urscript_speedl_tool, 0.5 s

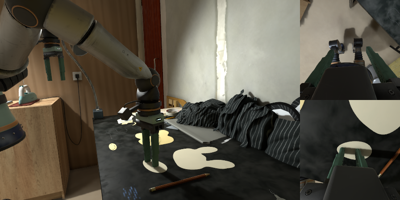R -9 253 501, 0 100 0, 60 0 -80, 26. L -436 12 867, 0 100 0, 90 0 -44, 80. Camera 266, -1 16 99, 100 5 0

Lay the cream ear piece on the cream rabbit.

speedl(in_tool([0.000, 0.000, -0.003, 0.00, 0.00, 0.00]), a=5) # right
rq_move(182) # right
speedl(in_tool([0.000, 0.000, 0.000, 0.00, 0.00, 0.00]), a=5) # left
rq_move(0) # left
